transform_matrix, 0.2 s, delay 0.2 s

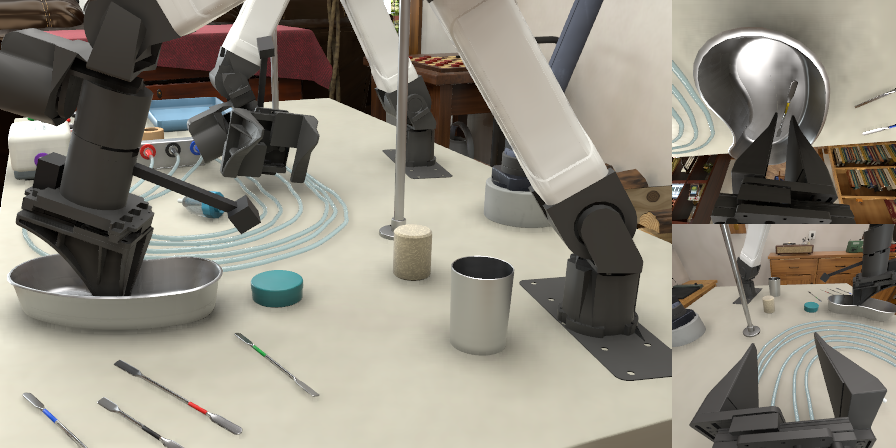R 297 -100 101, -17 97 -16, 96 20 18, 75. L 492 216 19, 31 -6 -95, 27 96 3, 18. Camera 401 846 303, -17 -93 -33, -98 18 0
right matrix: -0.210 0.963 -0.170 0.297 0.127 0.200 0.972 -0.100 0.969 0.183 -0.164 0.101; gripper: 0.075
left matrix: -0.913 0.266 0.310 0.492 0.261 0.964 -0.058 0.216 -0.314 0.029 -0.949 0.019; gripper: 0.018

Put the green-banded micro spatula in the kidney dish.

right matrix: -0.211 0.963 -0.170 0.297 0.127 0.200 0.972 -0.100 0.969 0.183 -0.164 0.101
left matrix: -0.780 0.511 0.361 0.472 0.502 0.855 -0.125 0.238 -0.373 0.084 -0.924 0.077; gripper: 0.026
